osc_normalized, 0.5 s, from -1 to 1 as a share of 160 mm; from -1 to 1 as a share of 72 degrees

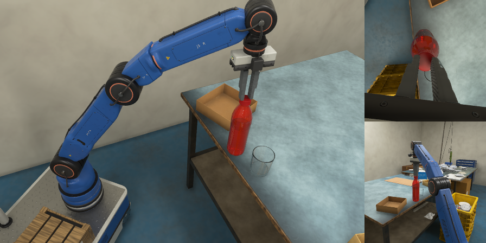R 448 -799 281, 1 -3 -100, 54 -84 3, 21. Camera -344 -860 856, 69 25 -68, 36 -93 1

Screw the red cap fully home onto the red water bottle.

[0.004, -0.024, -0.023, -0.011, -0.008, -0.206, 0.66]
